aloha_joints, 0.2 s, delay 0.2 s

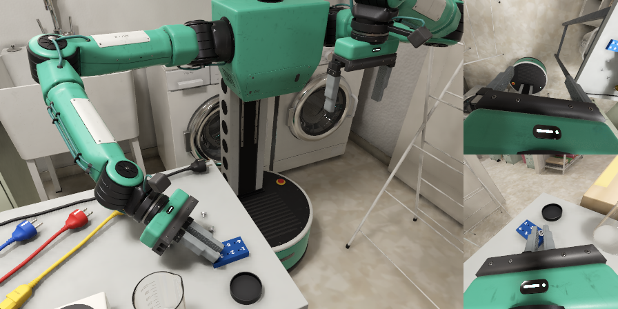R joints -67 105 47 93 162 -28 100, 657 -433 32, 62 62 -48, 71 -70 0, 11. L joints 103 2 -75 75 -81 108 -104, 571 -92 227, 0 0 -100, 0 -100 0, 110. Torso joints 518. Camera 1022 -559 507, -75 33 -57, 40 92 0
[1.796, 0.039, -1.316, 1.305, -1.416, 1.879, -1.823, 1.00, -1.163, 1.836, 0.823, 1.626, 2.832, -0.495, 1.741, 0.10, 0.518]

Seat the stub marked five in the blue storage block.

[1.796, 0.039, -1.316, 1.305, -1.416, 1.879, -1.823, 1.00, -1.166, 1.836, 0.825, 1.623, 2.835, -0.496, 1.738, 0.24, 0.518]
